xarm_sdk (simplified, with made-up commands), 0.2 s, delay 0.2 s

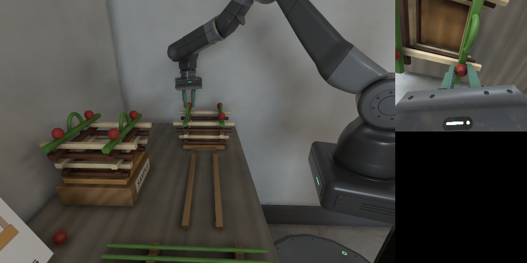R 667 -218 144, 0 0 -100, 81 58 0, 25. Base. Camera 331 597 397, 31 -86 -40, -94 -34 -1
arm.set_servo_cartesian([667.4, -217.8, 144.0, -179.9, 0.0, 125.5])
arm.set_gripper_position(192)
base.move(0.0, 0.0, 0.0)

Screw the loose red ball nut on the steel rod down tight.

arm.set_servo_cartesian([667.7, -217.8, 144.0, -179.9, -0.1, 72.9])
arm.set_gripper_position(102)
base.move(0.1, 0.0, 0.0)
